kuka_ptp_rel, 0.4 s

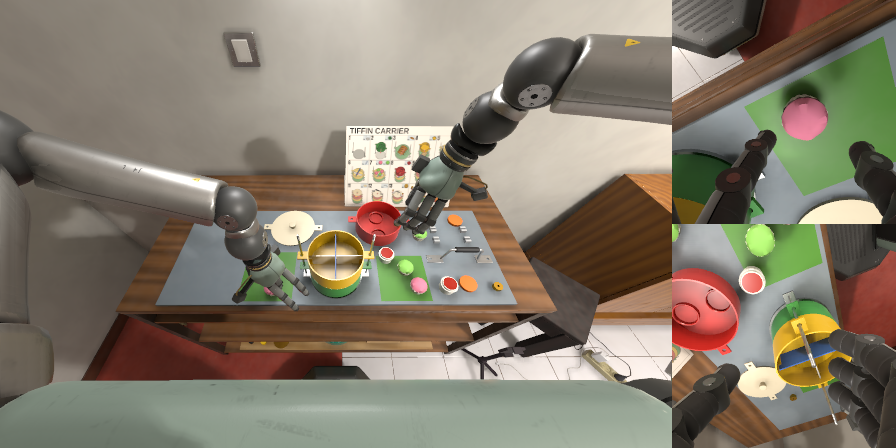R joints 125 49 -118 117 -62 28 -2, 479 -174 290, -2 31 -95, -96 28 11, 68, tips 0 -44 145, 23 42 147, 0 42 146, -23 43 147. L joints 103 36 -124 130 -63 -12 57, 389 171 95, 6 0 -100, 52 85 3, 57, tips 0 61 145, 23 -92 137, 0 -14 156, -23 -92 137. Torso joints 795. Base. Head 0 52. Camera 131 -1 694, 61 0 -79, 0 -100 0

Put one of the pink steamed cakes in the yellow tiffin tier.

R: PTP_REL {A1 1.24, A2 5.28, A3 -5.67, A4 -6.81, A5 -0.25, A6 4.36, A7 -36.34}
R: GRIP(69.1)
L: PTP_REL {A1 -0.33, A2 -0.28, A3 -0.09, A4 -0.06, A5 0.05, A6 -0.35, A7 0.82}
L: GRIP(56.3)
